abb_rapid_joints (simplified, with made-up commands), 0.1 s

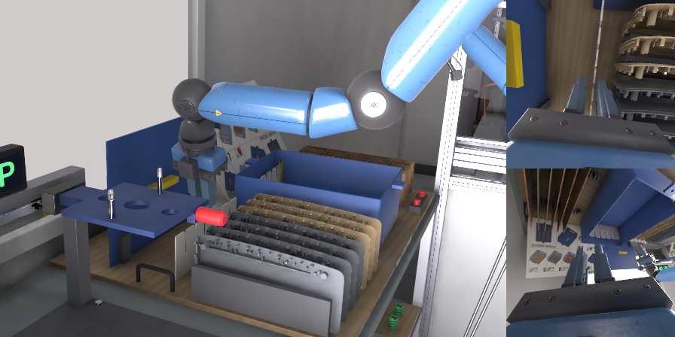R joints 6 11 111 38 -101 -53, 543 -129 309, 32 58 -75, -88 48 0, 16. L joints 35 26 66 17 -91 76, 536 462 139, 18 -23 -96, -93 -36 -8, 20. Torso joints 825. Base. Camera -372 1084 549, 74 -61 -30, -63 -78 3
T_ROB_R: MoveAbsJ [6.2,11.0,111.1,38.3,-100.7,-52.6], v10, fine, tool0;
T_ROB_R: g_MoveTo 16.0;
T_ROB_L: MoveAbsJ [35.5,26.0,65.9,16.7,-91.1,75.7], v10, fine, tool0;
T_ROB_L: g_MoveTo 19.8;
Set_torso [824.8];
Set_base [0.0,0.0,0.0];

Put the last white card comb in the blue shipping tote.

T_ROB_L: MoveAbsJ [35.8,27.7,63.0,17.0,-93.4,80.2], v150, fine, tool0;
Set_base [0.1,0.1,0.0];
